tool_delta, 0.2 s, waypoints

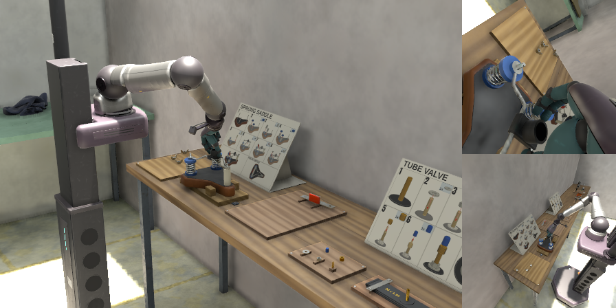R -68 711 2136, 30 94 17, -53 2 85, 46, tips 15 16 125, 24 78 125, 7 77 125, -10 40 60, -22 40 53. Base. Camera 867, 0 32 95, 100 1 0

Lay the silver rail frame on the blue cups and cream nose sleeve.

R472475469505502513501t500500500i500500500m500502500r500500502l500499504 B500500500
